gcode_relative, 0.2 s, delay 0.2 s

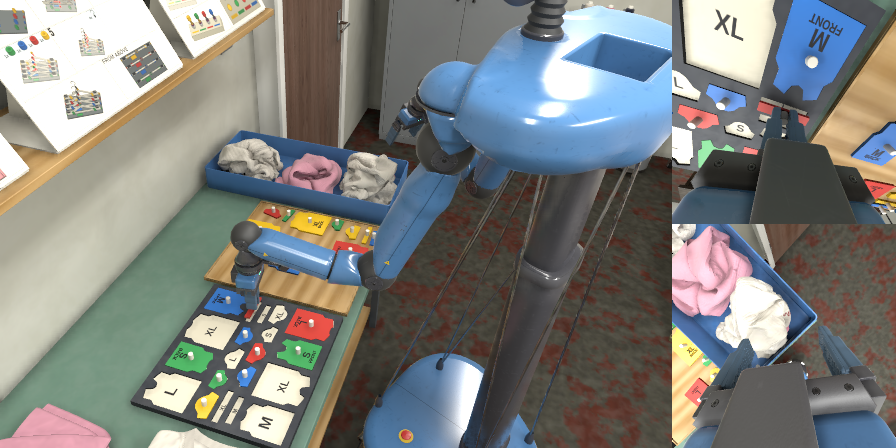R 517 -308 227, 41 -9 -91, -21 -98 0, 94. L 452 424 51, 0 0 -100, 54 -84 0, 11. Base. Camera -355 1058 1105, 51 -60 -62, -75 -66 2

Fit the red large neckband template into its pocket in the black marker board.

T2 G91 G1 X0.3 Y0.0 Z-4.7 A0.0 B0.0 C0.0 S0.0
